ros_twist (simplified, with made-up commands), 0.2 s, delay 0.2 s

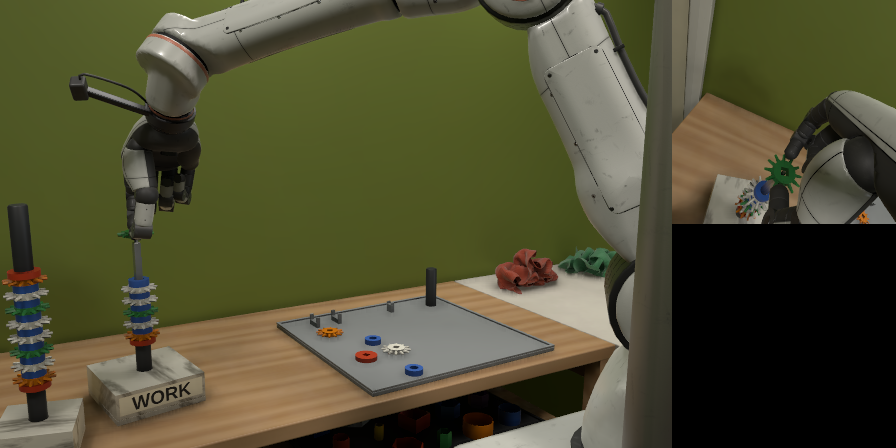R 601 440 251, 4 14 -99, 99 -10 3, 21, tips 24 37 155, 24 97 157, 9 63 96, -14 58 86, -30 57 77. Base. Camera -384 588 448, 89 -42 -19, -43 -90 -1

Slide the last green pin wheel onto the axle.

twist: {linear: {x: 0.003, y: -0.002, z: -0.028}, angular: {x: 0.00, y: 0.00, z: 0.00}}
gripper: {position: 0.006}
thumb: {thumb_x: 0.000, thumb_y: 0.000, thumb_z: 0.000}
index: {index_x: 0.000, index_y: 0.000, index_z: 0.000}
middle: {middle_x: 0.000, middle_y: 0.000, middle_z: 0.000}
ring: {ring_x: 0.000, ring_y: 0.000, ring_z: 0.000}
little: {little_x: 0.000, little_y: 0.000, little_z: 0.000}
cmd_vel: {linear: {x: 0.000, y: 0.000}, angular: {z: 0.00}}
